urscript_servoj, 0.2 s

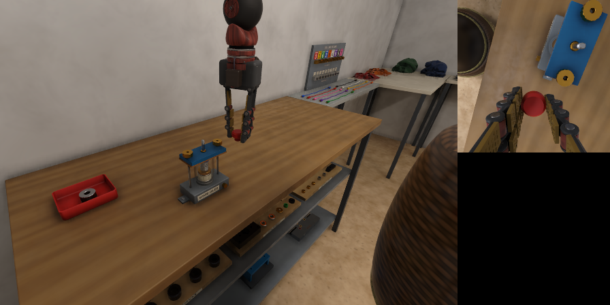R joints -23 17 39 91 0 32 -102, 528 214 165, 1 0 -100, 81 59 0, 31. Torso joints 376. Camera 52 501 409, 77 -42 -49, -47 -88 1
servoj([-0.4063, 0.2982, 0.6841, 1.5859, -0.0074, 0.5632, -1.7864])
rq_move(195)
set_torso([0.376])

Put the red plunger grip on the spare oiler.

servoj([-0.4491, 0.2894, 0.6502, 1.5665, -0.0044, 0.6255, -2.1824])
rq_move(216)
